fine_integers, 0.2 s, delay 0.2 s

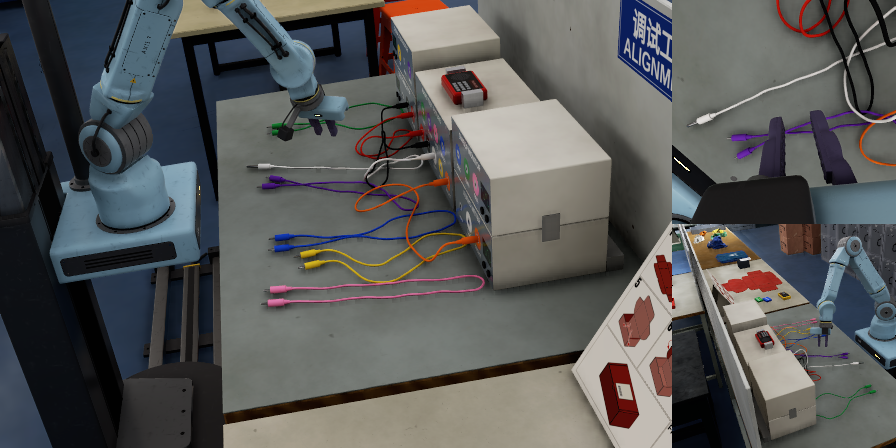R 473 69 117, 21 34 -92, 85 -52 0, 24. Base. Camera 380 -1637 889, 5 86 -51, 99 -13 -11
47305,6857,11670,-25265,-14224,-5229,2435,0,0,0

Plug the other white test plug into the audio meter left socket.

41900,10023,11098,-17668,-21633,-3692,2435,1,2,-1
